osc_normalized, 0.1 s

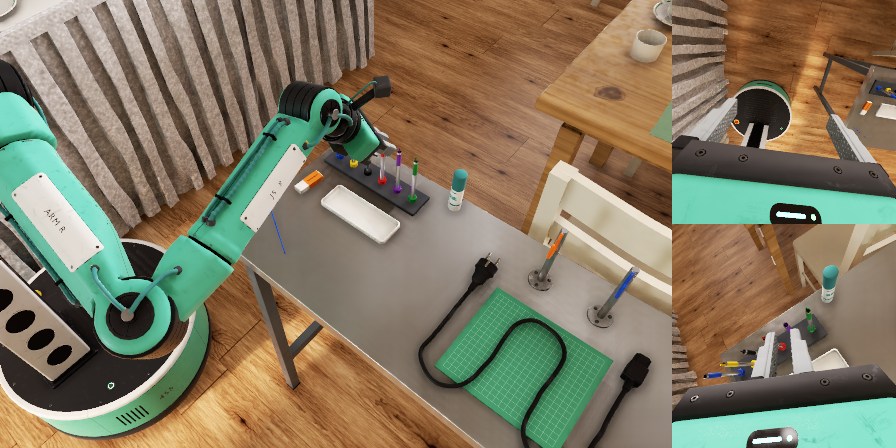R 526 -636 159, 65 -16 -74, -37 -92 -12, 17. L 582 -115 391, 0 0 -100, 0 -100 0, 110. Camera -11 -1045 821, 42 43 -80, 66 -75 -5

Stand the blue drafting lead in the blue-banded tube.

[-0.053, 0.016, -0.008, 0.082, 0.030, -0.065, 0.70, 0.000, 0.000, 0.000, 0.000, 0.000, 0.000, -1.00]
